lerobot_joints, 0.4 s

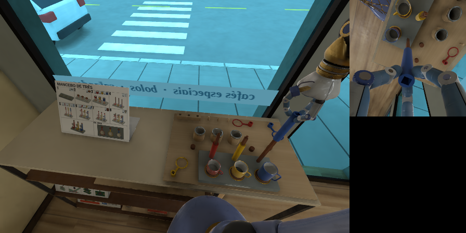R joints -92 -37 -78 82 -38 104 11, 409 -190 356, 0 -1 -100, 100 -8 0, 19, tips 0 -19 146, 14 8 145, -16 8 146. Torso joints 572. Base. Camera 20 161 698, 69 9 -72, 12 -99 0
{"j1.pos": -91.5, "j2.pos": -37.5, "j3.pos": -78.1, "j4.pos": 82.2, "j5.pos": -38.4, "j6.pos": 103.7, "j7.pos": 10.5, "grip.pos": 14, "thumb_x.pos": 0.0, "thumb_y.pos": -18.7, "thumb_z.pos": 146.2, "index_x.pos": 13.9, "index_y.pos": 7.6, "index_z.pos": 145.5, "middle_x.pos": -16.2, "middle_y.pos": 8.5, "middle_z.pos": 145.9, "t1.pos": 572.2, "forward.pos": 0.0, "left.pos": 0.0, "turn_left.pos": 0.0}

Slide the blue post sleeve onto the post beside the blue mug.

{"j1.pos": -88.8, "j2.pos": -39.7, "j3.pos": -79.1, "j4.pos": 91.8, "j5.pos": -39.8, "j6.pos": 96.0, "j7.pos": 12.5, "grip.pos": 3, "thumb_x.pos": 0.0, "thumb_y.pos": -6.6, "thumb_z.pos": 140.6, "index_x.pos": 1.7, "index_y.pos": -0.3, "index_z.pos": 138.4, "middle_x.pos": -2.2, "middle_y.pos": -1.0, "middle_z.pos": 138.4, "t1.pos": 572.2, "forward.pos": 0.0, "left.pos": -0.1, "turn_left.pos": 0.0}
